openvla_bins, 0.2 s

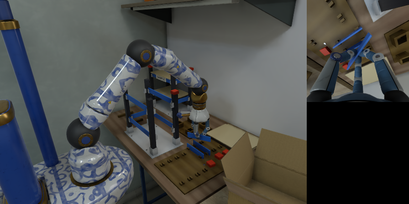R 219 160 1038, 8 91 40, 51 -39 77, 2, tips 0 -10 147, 7 5 146, -6 5 146. Base. Camera 649, -7 -92 -40

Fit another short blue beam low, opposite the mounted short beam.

108 124 122 124 84 110 0 128 128 128 129 128 129 127 127 129 128 128 128
